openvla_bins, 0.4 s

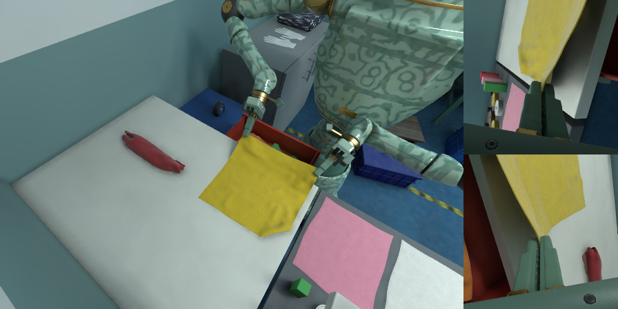R 53 -76 766, -34 94 2, -31 -9 -94, 2. L 279 60 681, -73 68 -6, 20 29 94, 2. Base. Camera 1405, 4 -61 -79

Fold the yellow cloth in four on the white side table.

117 113 101 159 147 111 7 117 113 102 173 156 115 7 128 128 128
